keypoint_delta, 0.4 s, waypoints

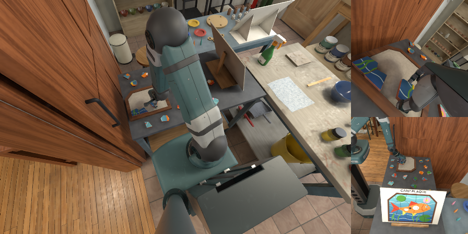R -142 763 470, -6 99 -10, -41 7 91, 35, tips 15 11 125, 15 78 126, 7 44 68. Base. Camera 817, 0 90 43, 100 0 0

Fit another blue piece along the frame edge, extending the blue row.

R468504488494501511503499482t500503500i500497500m500500501 B500500500
